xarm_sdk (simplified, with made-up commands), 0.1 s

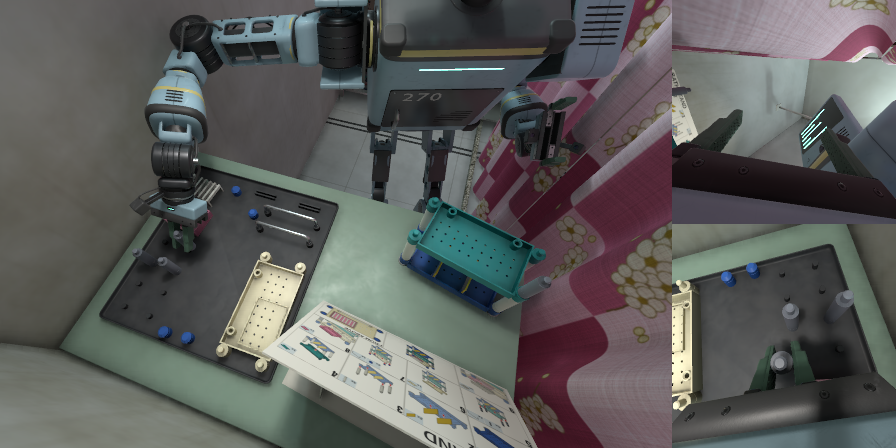R 449 -622 70, 54 -18 -83, -30 -95 1, 21. L 252 223 224, 55 -24 80, -81 9 58, 110. Base. Camera 741 -231 741, -46 -4 -89, -2 100 -3
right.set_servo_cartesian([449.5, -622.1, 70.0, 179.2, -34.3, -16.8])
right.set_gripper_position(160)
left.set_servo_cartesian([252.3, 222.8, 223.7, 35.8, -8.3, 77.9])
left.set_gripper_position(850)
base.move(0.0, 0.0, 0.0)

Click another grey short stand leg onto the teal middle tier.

right.set_servo_cartesian([453.8, -575.5, 86.0, 179.2, -34.3, -14.3])
right.set_gripper_position(0)
left.set_servo_cartesian([252.4, 222.9, 223.6, 35.8, -8.3, 77.9])
